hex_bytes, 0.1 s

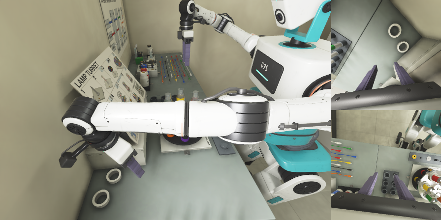R 101 300 886, 0 100 0, 7 0 -100, 60. L -128 433 305, 17 96 21, -78 0 62, 63. Base. Camera 547, -3 58 81, 100 5 0

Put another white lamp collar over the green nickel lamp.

7F67FA7FF8008008008758268AE85C7727DC5D681F800800800
